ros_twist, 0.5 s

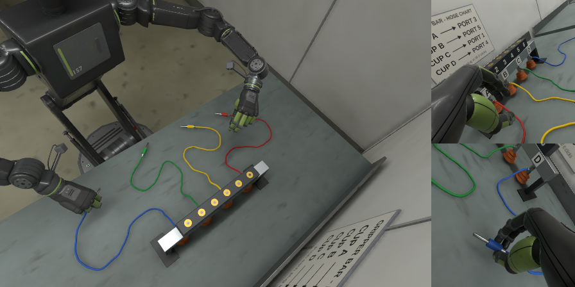R 404 -298 53, 2 -1 -100, 92 40 2, 8, tips 15 35 124, 24 59 125, 7 57 125, -10 41 58, -21 39 53. L 587 203 162, 3 -50 -86, -55 71 -43, 25, tips 15 -27 125, 23 -67 125, 6 -67 125, -10 -41 66, -22 -39 60. Base. Camera 782 -275 919, -22 44 -87, 76 64 12

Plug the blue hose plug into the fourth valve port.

right_twist: {linear: {x: 0.108, y: 0.100, z: 0.180}, angular: {x: -0.54, y: -0.37, z: 0.14}}
right_gripper: {position: 0.000}
right_thumb: {thumb_x: 0.000, thumb_y: 0.000, thumb_z: 0.000}
right_index: {index_x: 0.000, index_y: 0.000, index_z: 0.000}
right_middle: {middle_x: 0.000, middle_y: 0.000, middle_z: 0.000}
right_ring: {ring_x: -0.002, ring_y: 0.003, ring_z: -0.004}
right_little: {little_x: -0.001, little_y: 0.002, little_z: -0.001}
left_twist: {linear: {x: 0.001, y: 0.000, z: -0.001}, angular: {x: 0.00, y: 0.00, z: 0.00}}
left_gripper: {position: 0.025}
left_thumb: {thumb_x: 0.000, thumb_y: 0.000, thumb_z: 0.000}
left_index: {index_x: 0.000, index_y: 0.000, index_z: 0.000}
left_middle: {middle_x: 0.000, middle_y: 0.000, middle_z: 0.000}
left_ring: {ring_x: 0.000, ring_y: 0.000, ring_z: 0.000}
left_little: {little_x: 0.000, little_y: 0.000, little_z: 0.000}
cmd_vel: {linear: {x: 0.000, y: 0.000}, angular: {z: 0.000}}
